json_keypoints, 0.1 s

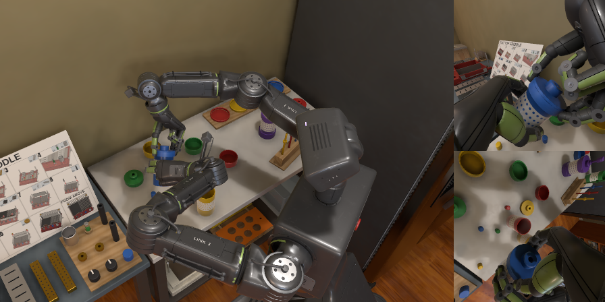R 530 -43 1092, -24 61 -76, -30 -79 -54, 61, tips 17 8 125, 23 85 126, 6 83 125, -10 43 56, -22 42 51. L 522 -10 1046, 54 -31 -78, -74 -61 -27, 51, tips 15 -12 124, 24 -77 125, 6 -78 126, -10 -44 56, -22 -42 51. Base. Camera -28 694 2148, 28 -60 -75, -88 -48 5
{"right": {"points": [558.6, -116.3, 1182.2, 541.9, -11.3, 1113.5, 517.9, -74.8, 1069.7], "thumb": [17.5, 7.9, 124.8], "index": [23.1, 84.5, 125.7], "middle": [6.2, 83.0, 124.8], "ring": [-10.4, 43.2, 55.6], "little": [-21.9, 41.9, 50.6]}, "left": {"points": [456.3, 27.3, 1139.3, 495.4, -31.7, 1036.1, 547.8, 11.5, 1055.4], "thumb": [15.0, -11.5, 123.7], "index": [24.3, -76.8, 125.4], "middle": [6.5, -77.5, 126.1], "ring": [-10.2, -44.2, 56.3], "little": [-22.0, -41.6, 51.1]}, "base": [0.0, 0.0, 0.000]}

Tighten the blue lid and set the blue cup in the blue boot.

{"right": {"points": [558.5, -117.6, 1179.7, 540.4, -17.5, 1108.3, 520.0, -67.4, 1072.7], "thumb": [27.5, 49.5, 114.2], "index": [21.8, 62.6, 122.6], "middle": [6.2, 63.9, 120.3], "ring": [-10.6, 43.5, 55.4], "little": [-21.5, 41.9, 50.5]}, "left": {"points": [453.7, 27.7, 1139.4, 491.7, -33.6, 1035.9, 548.9, 14.8, 1057.6], "thumb": [15.0, -7.5, 123.7], "index": [23.4, -81.8, 125.4], "middle": [6.5, -83.5, 126.1], "ring": [-10.2, -44.2, 57.3], "little": [-21.6, -41.6, 51.1]}}
